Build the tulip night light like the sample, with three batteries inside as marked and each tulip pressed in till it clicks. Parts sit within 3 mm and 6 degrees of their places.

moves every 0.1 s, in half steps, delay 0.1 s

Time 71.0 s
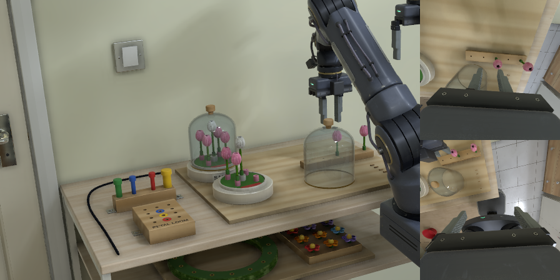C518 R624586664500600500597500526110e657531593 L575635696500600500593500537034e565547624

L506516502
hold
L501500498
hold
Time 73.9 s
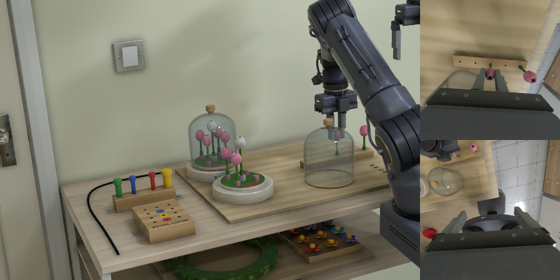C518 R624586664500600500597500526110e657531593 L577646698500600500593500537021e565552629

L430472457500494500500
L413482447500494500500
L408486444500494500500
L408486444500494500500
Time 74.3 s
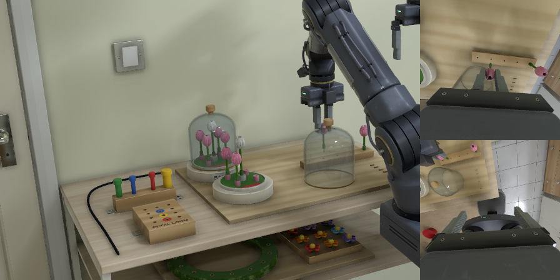C518 R624586664500600500597500526110e657531593 L565639691500600501591500540021e560547620

L409486445499494502500
L409486442499492502500
L413486440500492500500
L416484432500494500500
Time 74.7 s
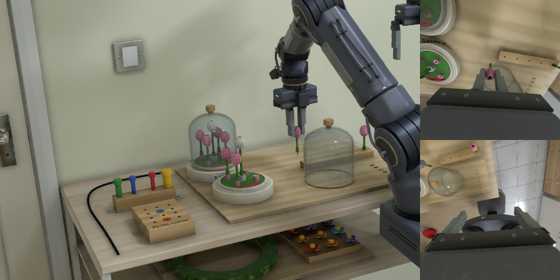C518 R624586664500600500597500526110e657531593 L545637679500600500589500545021e554543609

L423484428500494500500
L432486419500494500500
L439486416500494500500
L447488418499494502500
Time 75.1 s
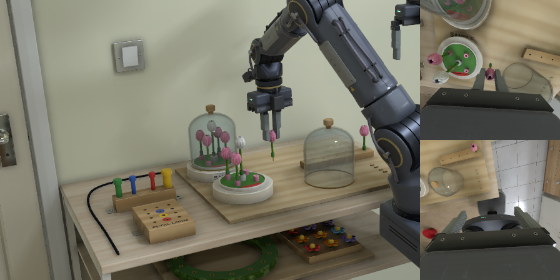C518 R624586664500600500597500526110e657531593 L528634664500600501587499549021e551540597

L455490425497494501500
L470502448
L485514473500498500500
L495514489
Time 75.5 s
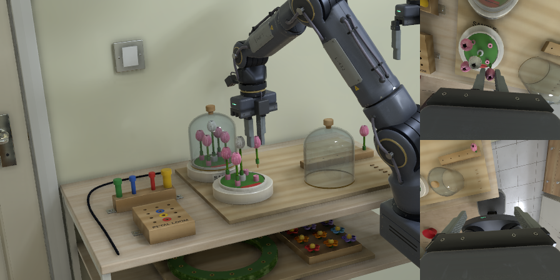C518 R624586664500600500597500526110e657531593 L518633649500600500585500552021e551537589

L501504496
hold
L503498499500500500505
L503498499
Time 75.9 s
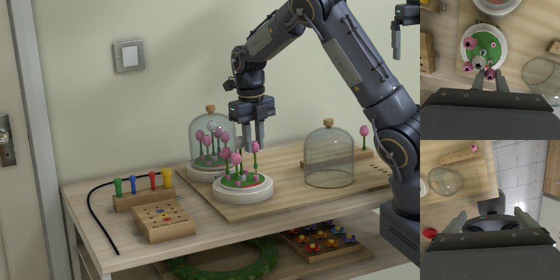C518 R624586664500600500597500526110e657531593 L517635648500600500585500552024e551537588

L503498499500500500505
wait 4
L501500498499500502500
L501502498497500505505
L501506498497500505500
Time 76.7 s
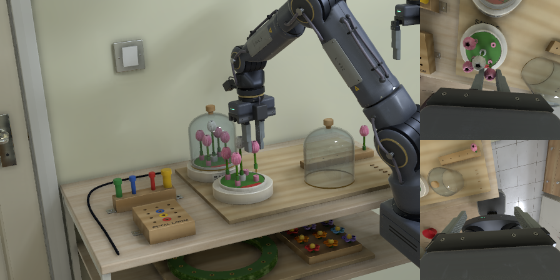C518 R624586664500600500597500526110e657531593 L517635648500600500585500552025e551537589

L503508499
L502508497
L502508497
L501508498
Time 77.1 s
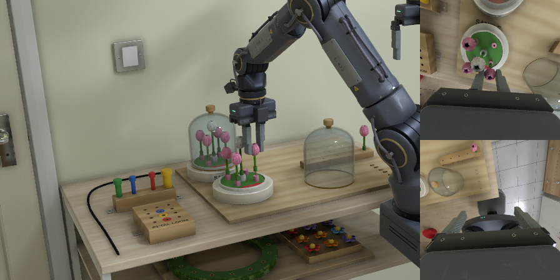C518 R624586664500600500597500526110e657531593 L517637648498600498585503552026e550538590

L503508499
L503508499
L503508499
L503508499
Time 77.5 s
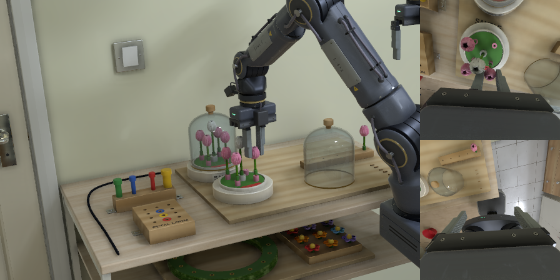C518 R624586664500600500597500526110e657531593 L517639648498600498585503552026e550538591

L501508498
hold
L501508498
hold
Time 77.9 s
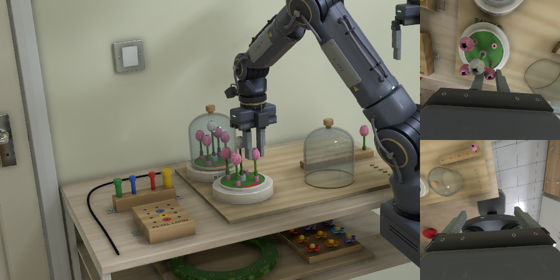C518 R624586664500600500597500526110e657531593 L517640648498600498585503552026e550539591

hold
L501502498
L501498498500500500510
L501498498500500500508
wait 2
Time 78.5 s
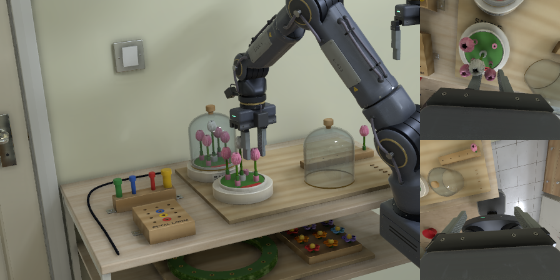C518 R624586664500600500597500526110e657532593 L517640648498600498585503552036e550539591

L504492498
L504472498
L506452502
L522442520502502501500
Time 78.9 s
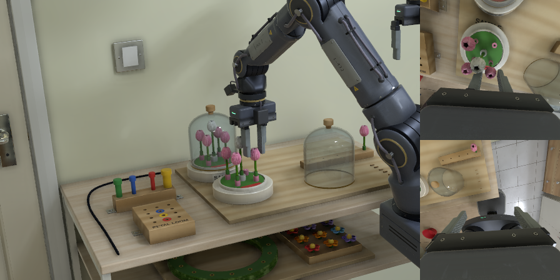C518 R624586664500600500597500526110e657531593 L517637648498600498585503553034e550538590

L546448539500504500500
L567468561500506500500
L576494569500506500500
L583508574500506500500e497514547
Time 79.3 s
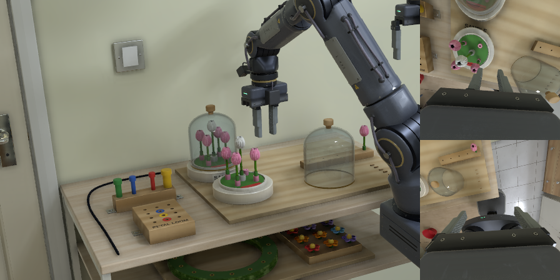C518 R624586664500600500597500526110e657531593 L527628658498600499587503550034e553536591

L584508575501504498500
L583506574501504498500
L583506574501506498500
L584508575500506500500
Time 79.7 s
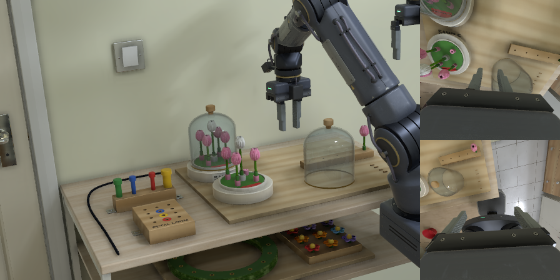C518 R624586664500600500597500526110e657531593 L544630674499600499588502547034e554539601

L584508572502506501500
L589508569503506499500
L592506564501506498500
L596506559501504498500
